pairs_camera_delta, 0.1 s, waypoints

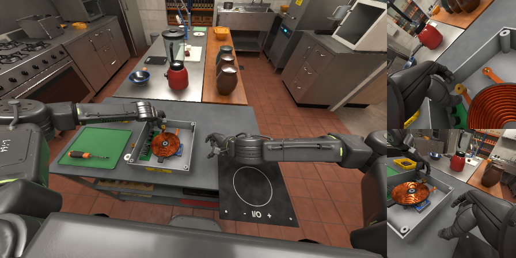R 60 79 534, -43 57 69, -6 -79 62, 40, tips 12 3 105, 13 75 105, 5 36 62, -8 34 55, -17 33 50. L -171 -27 702, 0 64 77, -14 76 -63, 37, tips 13 -14 104, 20 -64 105, 5 -63 105, -9 -34 55, -18 -32 50. Base. Head 6 52. Camera 621, 0 -62 -78

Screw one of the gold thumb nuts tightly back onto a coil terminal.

R: position x=+1 y=+0 z=+0 rotation rx=-0.1 ry=+0.1 rz=+0.3 grip=-1 thumb thumb_x=+0 thumb_y=+1 thumb_z=+0 index index_x=+0 index_y=+0 index_z=+0 middle middle_x=+0 middle_y=+0 middle_z=-1 ring ring_x=+0 ring_y=+0 ring_z=+0 little little_x=+0 little_y=+0 little_z=+0 | L: position x=+1 y=-3 z=+0 rotation rx=+1.2 ry=-15.5 rz=-19.4 grip=+1 thumb thumb_x=+0 thumb_y=+0 thumb_z=+0 index index_x=+0 index_y=+0 index_z=+0 middle middle_x=+0 middle_y=+0 middle_z=+0 ring ring_x=+0 ring_y=+0 ring_z=-1 little little_x=+1 little_y=+0 little_z=-1 | base forward=+0 left=+0 turn_left=+0.0
